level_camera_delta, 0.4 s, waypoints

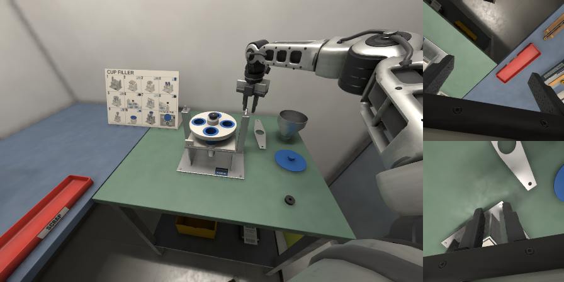R 161 280 551, 6 99 9, 85 0 -53, 28. L -262 -17 77, 0 100 0, -93 0 -37, 110. Base. Head -22 40. Camera 458, 0 64 77, 100 0 0

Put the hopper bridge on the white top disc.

R573628558507456498500 L500500500 B500500500
